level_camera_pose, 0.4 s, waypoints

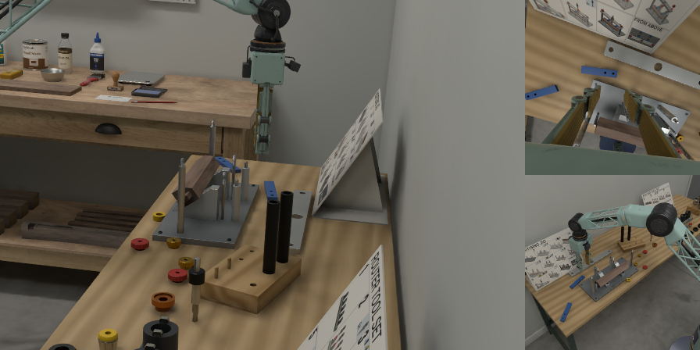R 32 550 2004, 0 100 -1, 7 -1 -100, 61. Camera 1558, 2 30 95, 100 -6 0
R508637751500600499507499400061

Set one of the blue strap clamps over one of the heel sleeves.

R516657765500600499506499400129
